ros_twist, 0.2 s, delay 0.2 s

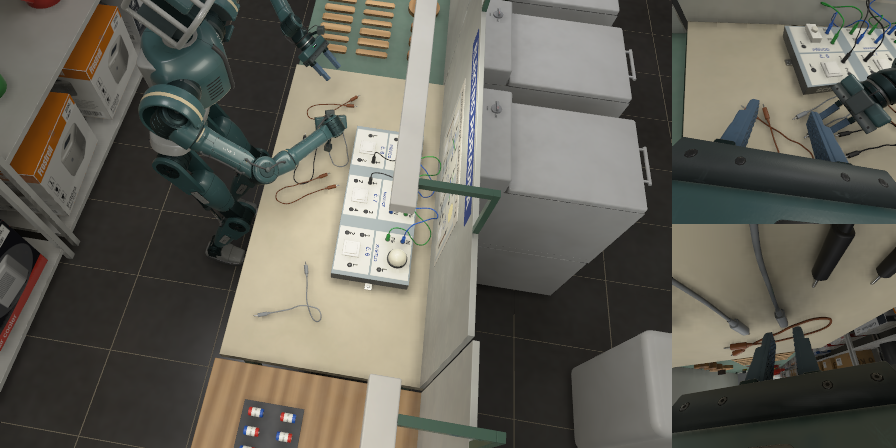R 454 132 36, -20 68 -71, -96 -29 -1, 23. L 445 246 172, 75 -30 -59, -37 -93 0, 60. Base. Camera 642 -1106 1572, -5 47 -88, 99 16 3

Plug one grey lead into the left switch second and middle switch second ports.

right_twist: {linear: {x: -0.002, y: -0.015, z: -0.018}, angular: {x: 0.00, y: 0.00, z: -0.07}}
right_gripper: {position: 0.023}
left_twist: {linear: {x: 0.000, y: 0.000, z: 0.000}, angular: {x: 0.00, y: 0.00, z: 0.00}}
left_gripper: {position: 0.060}
cmd_vel: {linear: {x: 0.000, y: 0.000}, angular: {z: 0.00}}
